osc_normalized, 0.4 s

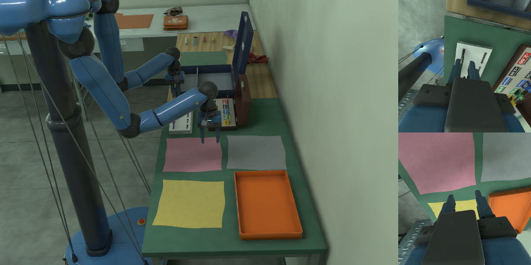R 488 -79 142, 0 1 -100, 100 1 0, 50. L 315 411 88, 0 0 -100, 100 0 0, 20. Base. Camera 505 -1400 1070, -4 83 -56, 100 1 -5

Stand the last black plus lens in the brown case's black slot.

[0.000, 0.000, 0.000, 0.000, 0.000, 0.000, -0.06, -0.024, 0.003, -0.188, 0.000, 0.000, 0.000, 0.57, 0.000, 0.000, 0.000]
